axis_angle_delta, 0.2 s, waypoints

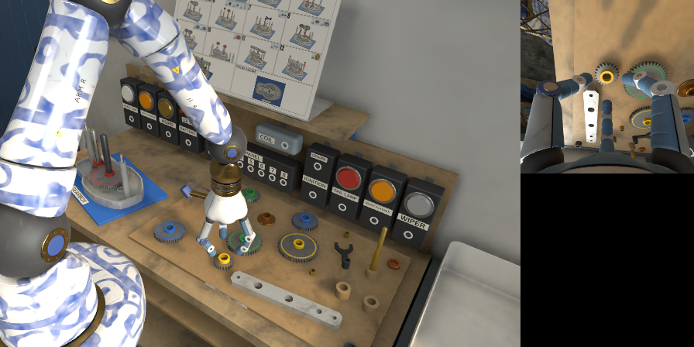R 406 -79 68, 0 0 -100, 96 -29 0, 50, tips 0 -33 147, 29 16 146, -29 16 147. Base. Camera -122 -467 685, 72 43 -55, 54 -84 7

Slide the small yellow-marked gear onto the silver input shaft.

position: -0.1 -0.1 -0.8; rotation: -0.42 -0.87 0.25 0.3; gripper: 5.0; thumb: 0.0 0.0 0.0; index: 0.0 0.0 0.0; middle: 0.0 0.0 0.0
base: 0.0 0.0 0.0
